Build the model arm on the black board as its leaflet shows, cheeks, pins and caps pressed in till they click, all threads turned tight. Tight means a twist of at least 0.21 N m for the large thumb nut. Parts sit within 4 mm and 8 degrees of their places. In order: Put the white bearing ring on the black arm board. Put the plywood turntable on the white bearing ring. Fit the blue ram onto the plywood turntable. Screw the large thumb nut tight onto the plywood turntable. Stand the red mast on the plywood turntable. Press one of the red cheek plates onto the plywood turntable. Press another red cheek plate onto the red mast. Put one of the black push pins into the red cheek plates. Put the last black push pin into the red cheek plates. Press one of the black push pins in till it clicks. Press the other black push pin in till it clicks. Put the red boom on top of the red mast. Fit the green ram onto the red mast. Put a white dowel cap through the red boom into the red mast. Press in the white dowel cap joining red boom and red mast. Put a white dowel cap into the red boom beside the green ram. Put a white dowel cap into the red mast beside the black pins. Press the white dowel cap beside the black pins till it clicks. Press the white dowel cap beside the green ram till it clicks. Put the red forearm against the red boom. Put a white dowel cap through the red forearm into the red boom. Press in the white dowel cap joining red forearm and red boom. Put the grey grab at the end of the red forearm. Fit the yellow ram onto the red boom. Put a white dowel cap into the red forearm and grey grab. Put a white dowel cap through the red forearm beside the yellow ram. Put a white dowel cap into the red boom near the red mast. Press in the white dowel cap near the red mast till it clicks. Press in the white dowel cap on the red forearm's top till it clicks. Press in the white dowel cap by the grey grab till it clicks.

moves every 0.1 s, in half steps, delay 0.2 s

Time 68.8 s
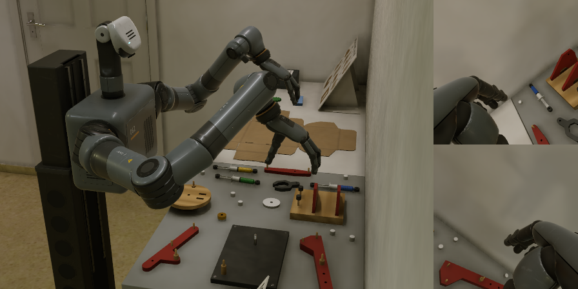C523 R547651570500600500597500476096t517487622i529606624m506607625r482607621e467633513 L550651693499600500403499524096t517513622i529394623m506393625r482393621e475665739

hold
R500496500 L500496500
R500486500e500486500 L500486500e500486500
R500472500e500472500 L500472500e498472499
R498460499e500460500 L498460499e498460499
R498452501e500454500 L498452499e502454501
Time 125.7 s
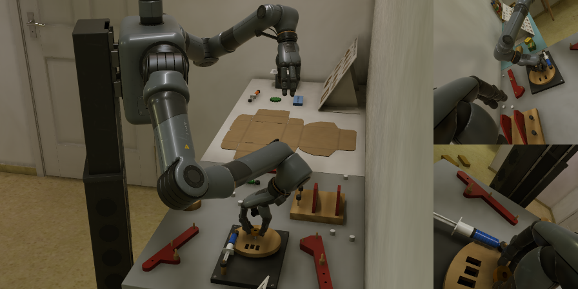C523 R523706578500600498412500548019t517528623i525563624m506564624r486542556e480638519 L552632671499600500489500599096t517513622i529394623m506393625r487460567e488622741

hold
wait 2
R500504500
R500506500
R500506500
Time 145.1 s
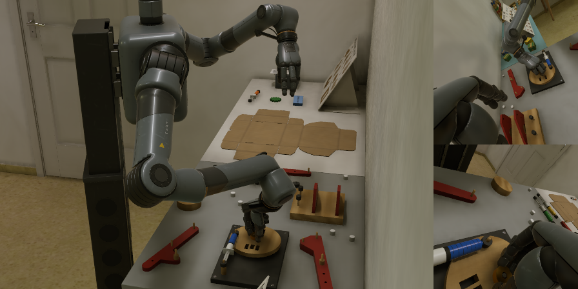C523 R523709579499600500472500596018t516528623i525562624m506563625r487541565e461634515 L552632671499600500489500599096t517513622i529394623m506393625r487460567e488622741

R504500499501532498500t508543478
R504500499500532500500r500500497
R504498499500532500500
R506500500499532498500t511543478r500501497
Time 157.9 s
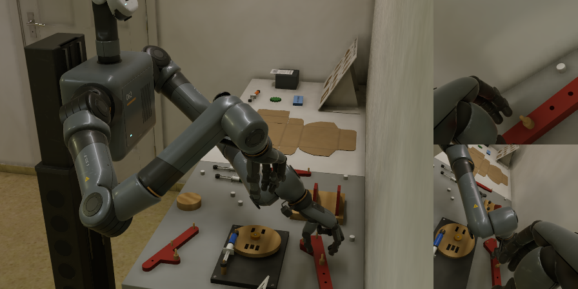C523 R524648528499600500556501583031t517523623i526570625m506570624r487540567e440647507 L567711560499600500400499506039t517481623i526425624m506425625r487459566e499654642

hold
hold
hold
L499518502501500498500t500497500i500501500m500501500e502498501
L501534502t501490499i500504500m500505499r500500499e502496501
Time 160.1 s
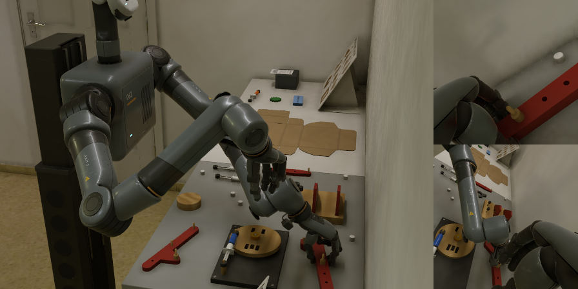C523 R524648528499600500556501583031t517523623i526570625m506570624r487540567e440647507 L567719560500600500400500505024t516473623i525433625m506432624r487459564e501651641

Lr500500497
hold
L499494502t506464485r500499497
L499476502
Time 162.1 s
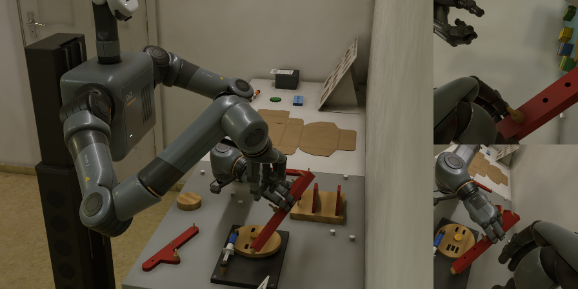C523 R524648528499600500556501583031t517523623i526570625m506570624r487540567e440647507 L539677567578559480486549586024t516473623i525433625m506433624r486458557e516639684

L442460511529518446500e512460493
L445474508532514445500e512468483
L452490506531510447500e508478473
L466520502529508454500
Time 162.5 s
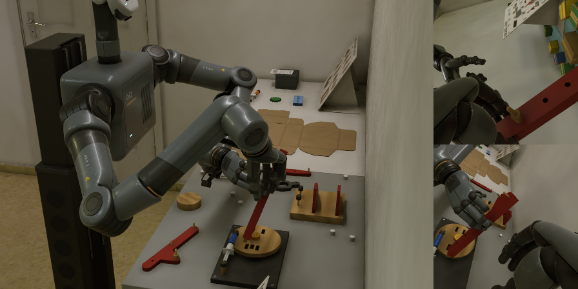C523 R524648528499600500556501583031t517523623i526570625m506570624r487540567e440647507 L526666569593528474517529594024t516473623i525433625m506433624r486458557e519631683

L480546502524504463500
L491548501513500479500
L498536499
L500522500
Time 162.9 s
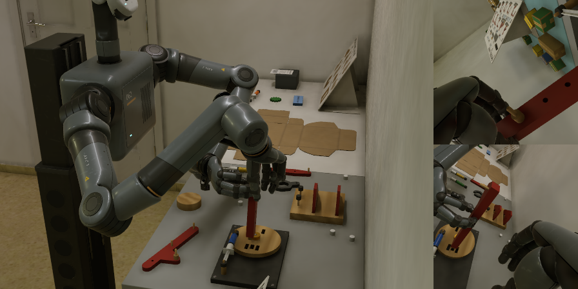C523 R524648528499600500556501583031t517523623i526570625m506570624r487540567e440647507 L520670570596504472527505596024t516473623i525433625m506433624r486458557e519631678

L500508500
L500502500
hold
hold
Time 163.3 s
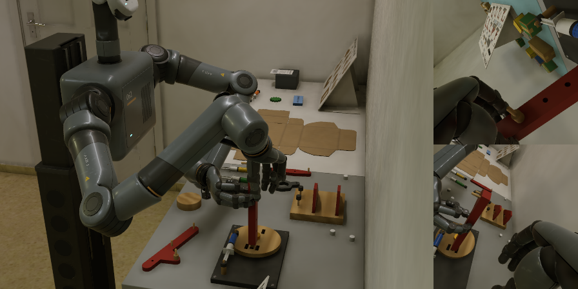C523 R524648528499600500556501583031t517523623i526570625m506570624r487540567e440647507 L520675570596501473527503596024t516473623i525433625m506433624r486458557e518634676

Lt507464484
hold
L499500502502500501500
L499502502
L500502500502500501500e503492497
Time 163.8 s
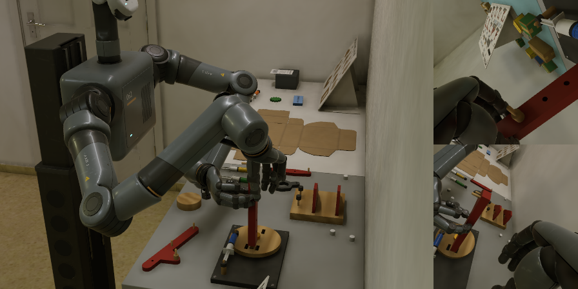C523 R524648528499600500556501583031t517523623i526570625m506570624r487540567e440647507 L520675570596502473527502596023t518473623i525433625m506433624r486458557e518634676

hold
hold
hold
L499500502501500502500t504465485m500517493
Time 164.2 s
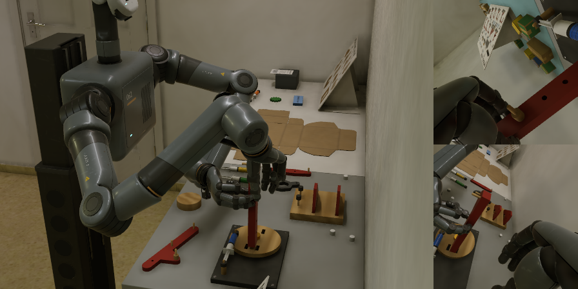C523 R524648528499600500556501583031t517523623i526570625m506570624r487540567e440647507 L520676570596502473527501596023t518473623i525432625m506433624r486458557e518633676

L499502502
L500504500
L498506499
L498504499
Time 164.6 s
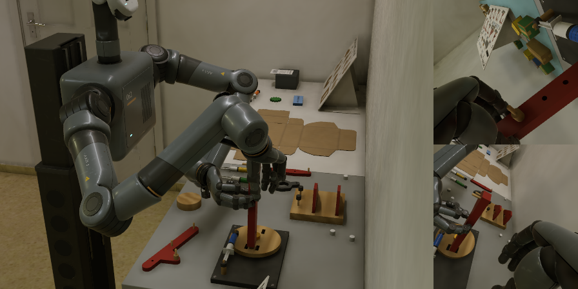C523 R524648528499600500556501583031t517523623i526570625m506570624r487540567e440647507 L520676570596503473527501596023t518473623i525433625m506433624r486458557e518634676

L500506500
hold
L500500500
hold
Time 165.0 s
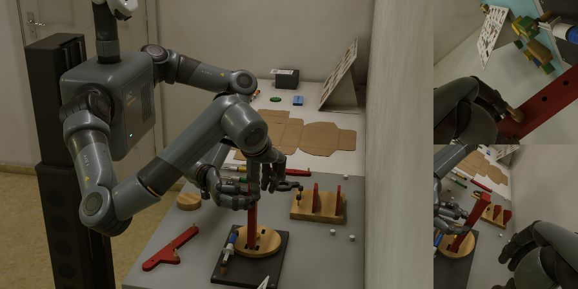C523 R524648528499600500556501583031t517523623i526570625m506570624r487540567e440647507 L520677570596503473527501596023t517473623i525433625m506433624r486458557e518634676

L502500501
hold
hold
hold
hold
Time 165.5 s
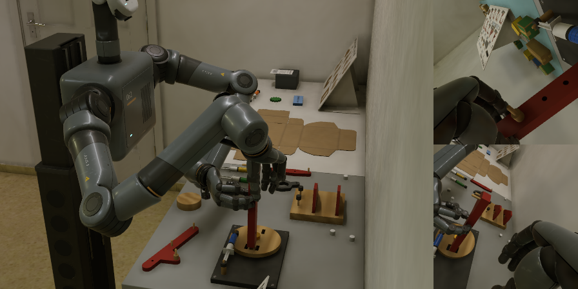C523 R524648528499600500556501583031t517523623i526570625m506570624r487540567e440647507 L520676570596503473527501596023t517473623i525433625m506433624r486458557e518634676

hold
L498500499
L498500501
hold
L501500502
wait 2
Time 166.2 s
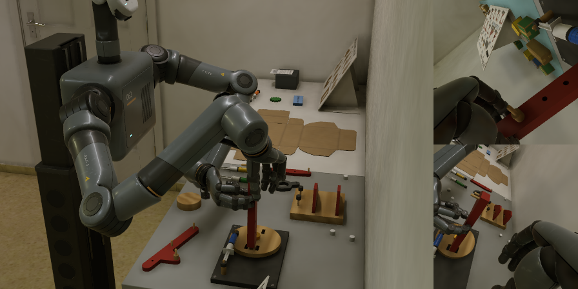C523 R524648528499600500556501583031t517523623i526570625m506570624r487540567e440647507 L519676570596503473527501596023t517473623i525433625m506433624r486458557e518634676

L502500501
L502500499
hold
L499500498
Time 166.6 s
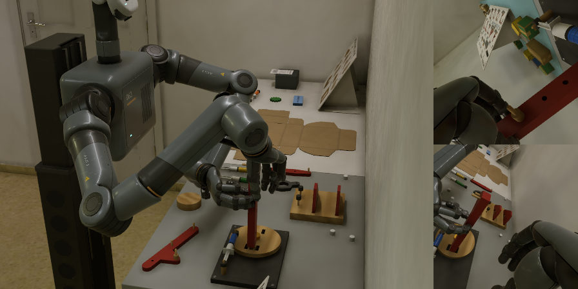C523 R524648528499600500556501583031t517523623i526570625m506570624r487540567e440647507 L520676570596503473527501596023t517473623i525433625m506433624r486458557e518634676

hold
L498500499
hold
L499500502
Lt503465485
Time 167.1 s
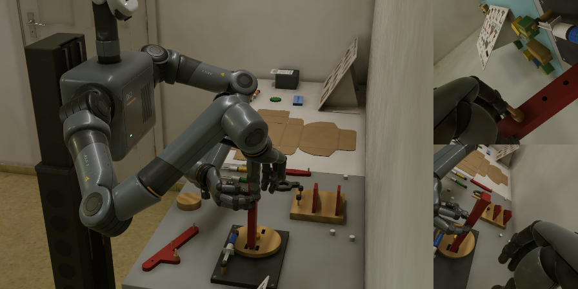C523 R524648528499600500556501583031t517523623i526570625m506570624r487540567e440647507 L520676570596503473527501596023t517473623i525433625m506433624r486458557e518634676

hold
hold
L500496500
L500494500
